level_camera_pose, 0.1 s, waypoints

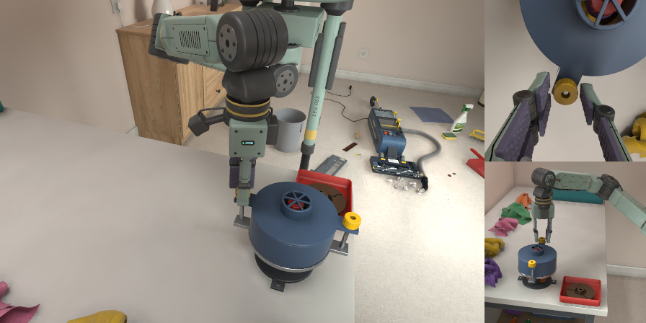R 15 338 380, 0 100 0, 5 0 -100, 34. Base. Camera 489, 3 59 80, 100 -4 0
R504584345500600500505500400034 B500500500

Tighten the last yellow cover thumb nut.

R504584345500600500535500406034 B500499500
